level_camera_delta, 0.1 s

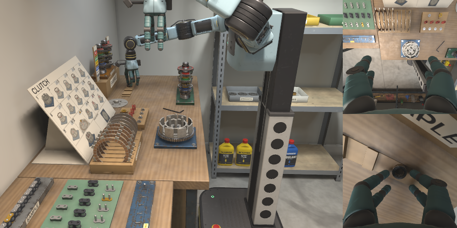R -224 534 1590, 0 100 0, -43 0 90, 40, tips 19 -28 131, 19 28 131, -19 28 131, -19 -28 131. L -47 175 906, 0 100 0, 5 0 100, 112, tips 19 66 131, 19 -66 131, -19 -66 131, -19 66 131. Base. Camera 561, 0 42 91, 100 0 0

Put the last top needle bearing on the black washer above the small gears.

R500507500500499501491t500505500i500495500m500495500r500508500 L500500500 B500500500
